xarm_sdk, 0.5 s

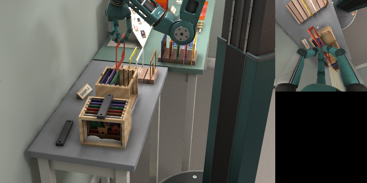R 290 -261 1055, -2 2 -100, 17 99 1, 0, tips 0 -7 151, 9 5 153, -6 3 151. Base. Camera 897 1056 1673, -40 -76 -51, -89 46 0
arm.set_servo_cartesian([290.3, -260.6, 1054.6, 179.3, -1.6, 170.2])
arm.set_gripper_position(0)
arm.move_thumb(0.0, -7.1, 151.1)
arm.move_index(9.2, 5.3, 152.6)
arm.move_middle(-6.0, 3.5, 151.4)
base.move(0.0, 0.0, 0.0)

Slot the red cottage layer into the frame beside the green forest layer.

arm.set_servo_cartesian([321.5, -210.5, 1042.7, 178.6, -2.3, 170.2])
arm.set_gripper_position(23)
arm.move_thumb(0.0, 4.9, 144.2)
arm.move_index(-10.9, -6.2, 139.3)
arm.move_middle(10.2, -6.3, 139.8)
